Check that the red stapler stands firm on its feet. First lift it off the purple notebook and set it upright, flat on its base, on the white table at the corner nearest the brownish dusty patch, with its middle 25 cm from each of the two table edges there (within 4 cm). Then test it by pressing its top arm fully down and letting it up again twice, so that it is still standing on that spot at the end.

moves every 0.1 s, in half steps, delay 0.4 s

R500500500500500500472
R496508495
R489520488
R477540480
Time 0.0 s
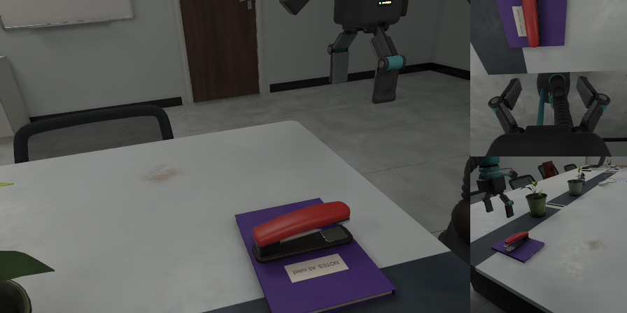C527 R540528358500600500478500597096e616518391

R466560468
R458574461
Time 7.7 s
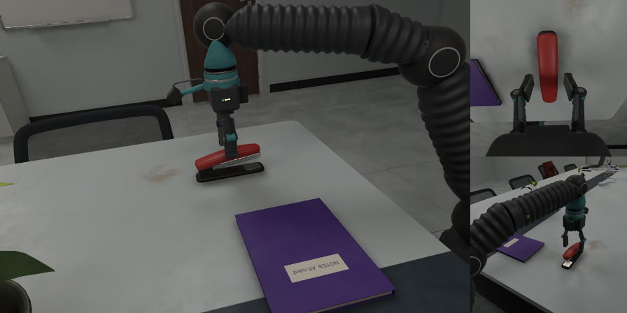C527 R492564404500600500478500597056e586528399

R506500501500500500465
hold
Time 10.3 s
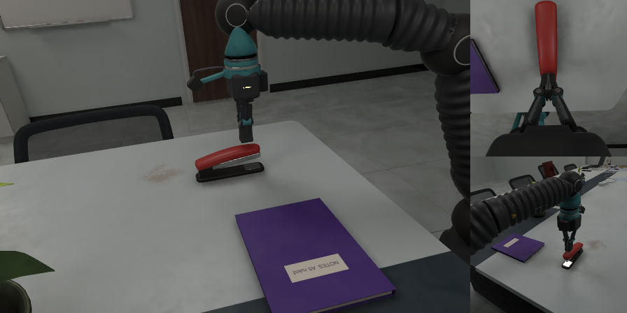C527 R501563406500600500478500597000e595524400

R500518500
hold
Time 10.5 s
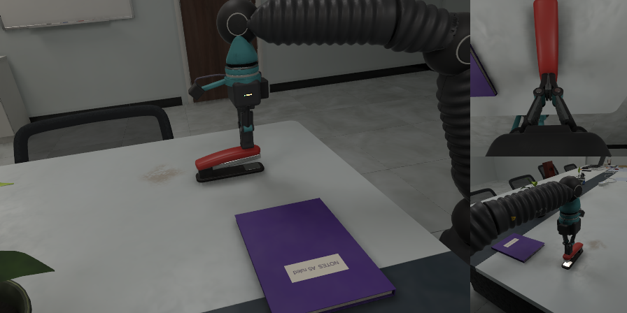C527 R501566406500600500478500597000e596523400

hold
R498508501
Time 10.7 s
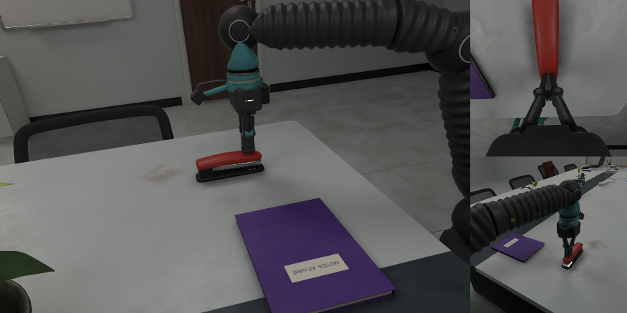C527 R502568406499600500478500597000e597523400

R500494500499500496540
R500470500500500497540
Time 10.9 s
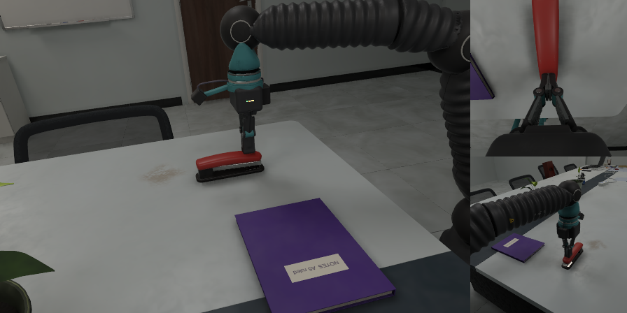C527 R502568406499600500478500597000e598523400

R503446500502500499540
R514428499500500500540
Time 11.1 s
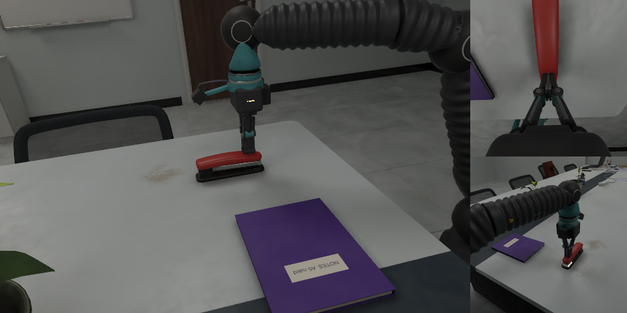C527 R502568406498600500478500597000e598523400

R529416498500500500540
R542418499500500500540
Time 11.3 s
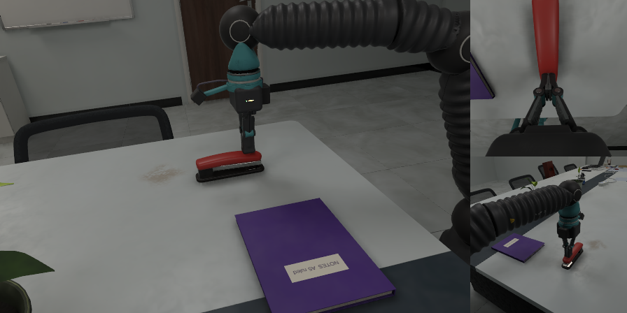C527 R502568406499600500478500597000e597523400

R544432499500500500540
R537452499499500498540
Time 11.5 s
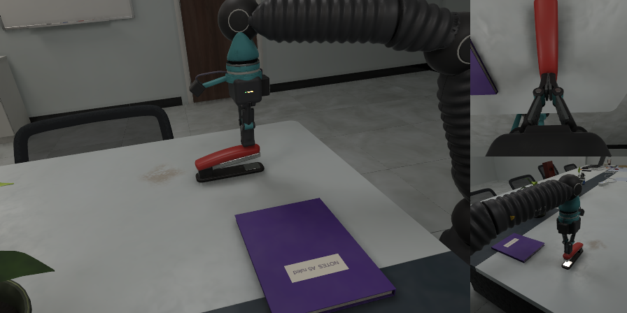C527 R502562406500600500478500597003e596523400

R524470499500500497540
R510488500502500499540
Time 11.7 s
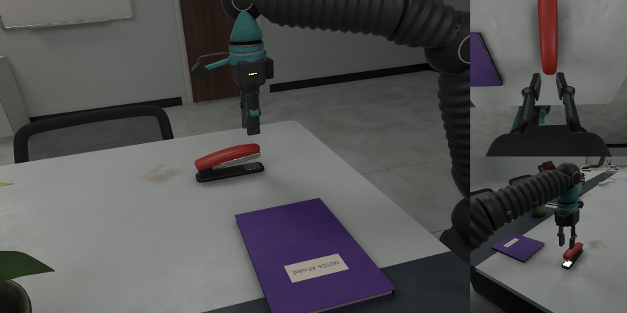C527 R505553406499600500478500597039e597523400

R503496500500500500540
R500500500499500498540
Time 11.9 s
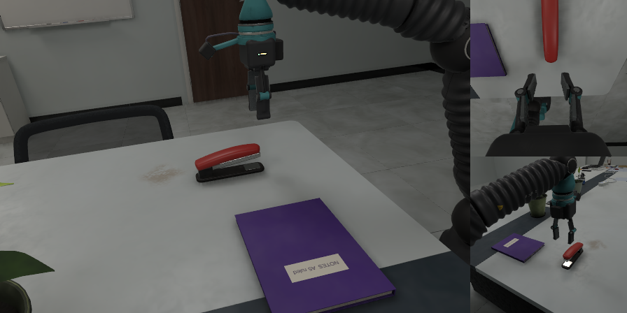C527 R510546406499600500478500597046e600522400

R500500500500500500540
R500500500500500500534
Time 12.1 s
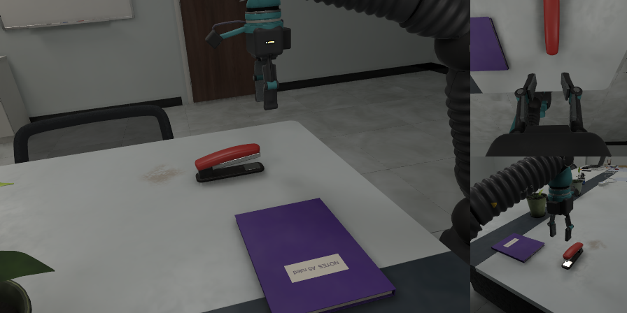C527 R512542406500600500478500597046e601522400

hold
hold
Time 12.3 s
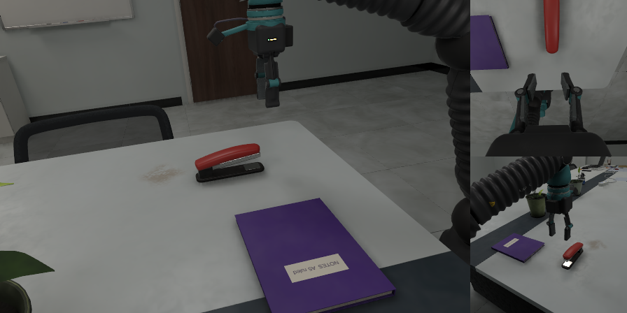C527 R513542406500600500478500597048e602522399

hold
hold
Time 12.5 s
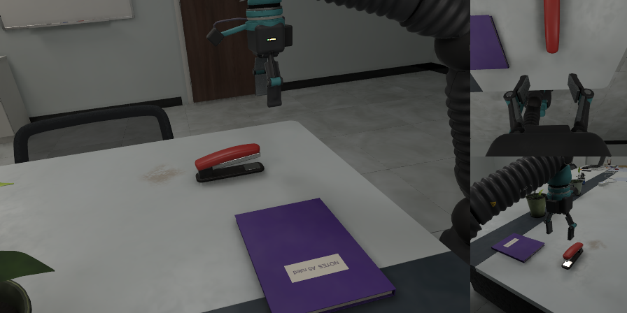C527 R513542406500600500478500597080e601522399

hold
hold
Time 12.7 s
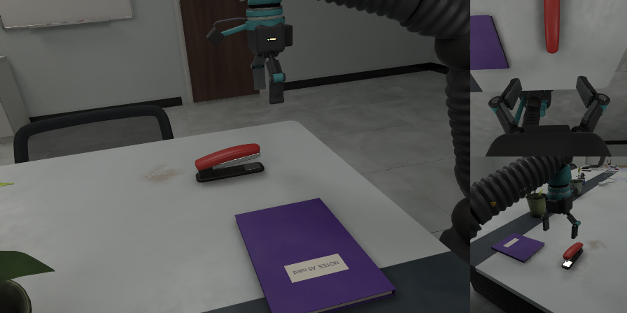C527 R513542406500600500478500597096e601522400

hold
hold
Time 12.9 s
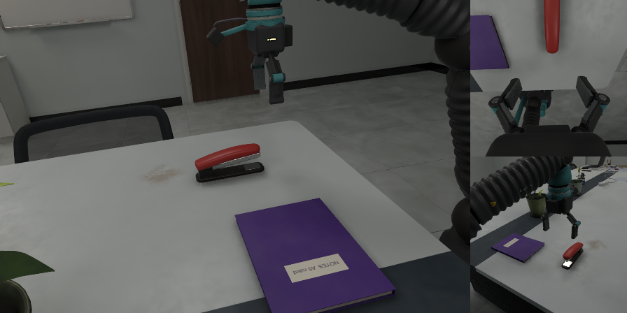C527 R513542406500600500478500597096e601522400

hold
hold
